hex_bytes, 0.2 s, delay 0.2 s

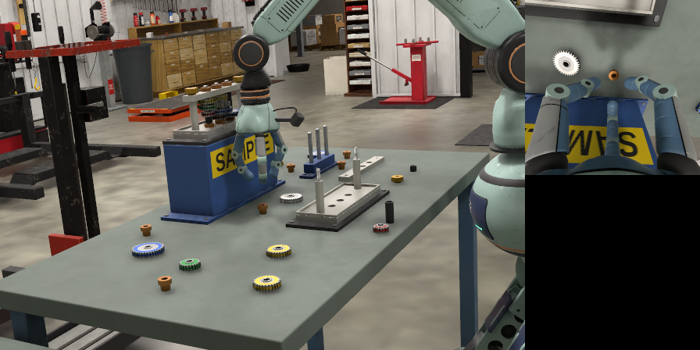R -30 354 1486, 0 100 -1, -83 0 -56, 40, tips 0 -28 147, 24 14 146, -24 14 146. Base. Camera 438, -2 23 97, 100 8 0

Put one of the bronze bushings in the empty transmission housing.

80280383C801802633B76800800800800800800800800800800800800
